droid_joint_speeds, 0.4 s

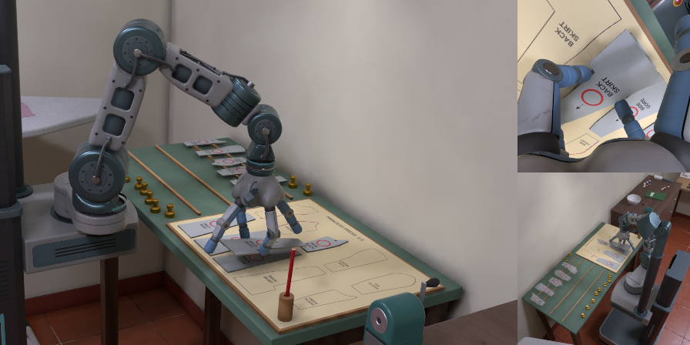R joints 98 -71 9 118 -1 53 -119, 327 -312 50, 0 1 -100, -4 100 1, 53, tips 0 -36 158, 111 0 148, 0 36 157, -112 0 148. Torso joints 501. Base. Camera -473 -1566 770, 50 79 -35, 86 -51 7

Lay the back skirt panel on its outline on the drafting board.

[0.02, 0.40, 0.36, -0.34, 0.00, -0.01, -0.43, 0.76, 0.000, 0.000, 0.000, 0.000, 0.000, 0.000, 0.000, 0.000, 0.000, 0.000, 0.000, 0.000, 0.000, 0.000, 0.000, 0.000]
